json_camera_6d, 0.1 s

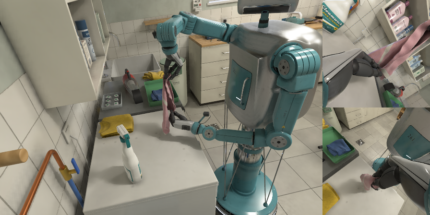R 28 -148 914, -40 73 55, 86 9 51, 0, tips 8 42 123, 21 42 123, 5 52 128. L 62 27 1034, -39 -59 70, 92 -28 28, 0, tips 16 -43 126, 22 -52 126, 5 -45 124. Base. Camera 1555, -10 -84 -53
{"right": {"position": [0.028, -0.148, 0.914], "rotation": [-0.319, -0.677, 0.663, 0.857, 0.092, 0.506], "gripper": 0.000, "thumb": [0.008, 0.042, 0.123], "index": [0.021, 0.042, 0.123], "middle": [0.005, 0.052, 0.128]}, "left": {"position": [0.062, 0.027, 1.034], "rotation": [-0.033, -0.757, -0.652, 0.919, -0.280, 0.279], "gripper": 0.000, "thumb": [0.016, -0.043, 0.126], "index": [0.022, -0.052, 0.126], "middle": [0.005, -0.045, 0.124]}, "base": [0.000, 0.000, 0.000]}

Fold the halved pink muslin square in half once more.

{"right": {"position": [0.028, -0.149, 0.915], "rotation": [-0.319, -0.670, 0.671, 0.860, 0.092, 0.502], "gripper": 0.000, "thumb": [0.019, 0.072, 0.108], "index": [0.018, 0.026, 0.113], "middle": [0.005, 0.035, 0.118]}, "left": {"position": [0.062, 0.026, 1.032], "rotation": [-0.052, -0.770, -0.636, 0.958, -0.217, 0.184], "gripper": 0.000, "thumb": [0.020, -0.079, 0.108], "index": [0.018, -0.028, 0.114], "middle": [0.005, -0.037, 0.119]}, "base": [0.000, 0.000, 0.000]}
